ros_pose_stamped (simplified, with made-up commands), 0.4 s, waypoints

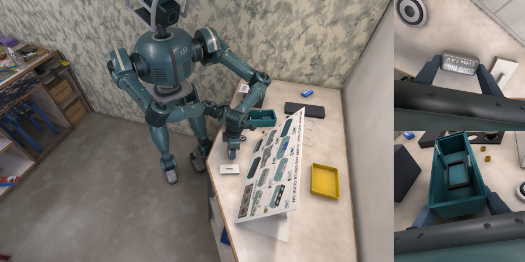R 328 268 18, 36 81 -46, 91 -41 0, 80. L 487 119 30, 0 0 -100, 91 -41 0, 69. Base. Camera 987 -227 830, -63 23 -74, 40 91 -6
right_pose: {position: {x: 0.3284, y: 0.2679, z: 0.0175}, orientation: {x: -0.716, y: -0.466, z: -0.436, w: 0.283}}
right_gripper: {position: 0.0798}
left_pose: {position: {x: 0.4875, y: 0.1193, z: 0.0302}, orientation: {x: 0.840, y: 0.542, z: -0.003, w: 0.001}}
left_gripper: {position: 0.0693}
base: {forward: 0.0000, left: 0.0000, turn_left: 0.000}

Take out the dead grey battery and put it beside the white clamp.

right_pose: {position: {x: 0.3296, y: 0.2676, z: 0.0166}, orientation: {x: -0.717, y: -0.464, z: -0.437, w: 0.283}}
right_gripper: {position: 0.0699}
left_pose: {position: {x: 0.4870, y: 0.1191, z: 0.0212}, orientation: {x: 0.839, y: 0.544, z: -0.003, w: 0.004}}
left_gripper: {position: 0.0635}
base: {forward: 0.0003, left: -0.0003, turn_left: 0.000}
